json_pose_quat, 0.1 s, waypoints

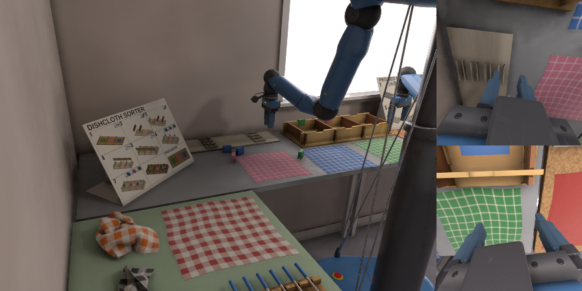R 465 -164 112, 0 0 -100, 50 -86 0, 93. L 400 469 104, 0 0 -100, -95 -30 0, 33. Base. Camera -1168 651 629, 92 4 -38, 4 -100 0
{"right": {"position": [0.465, -0.164, 0.112], "rotation": [0.001, -0.966, -0.260, -0.002], "gripper": 0.093}, "left": {"position": [0.400, 0.469, 0.104], "rotation": [0.001, 0.805, -0.593, 0.001], "gripper": 0.033}, "base": [0.000, 0.000, 0.000]}

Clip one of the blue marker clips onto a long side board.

{"right": {"position": [0.464, -0.164, 0.112]}, "left": {"position": [0.367, 0.525, 0.100], "rotation": [0.001, 0.825, -0.566, 0.001], "gripper": 0.036}, "base": [0.000, 0.001, 0.000]}
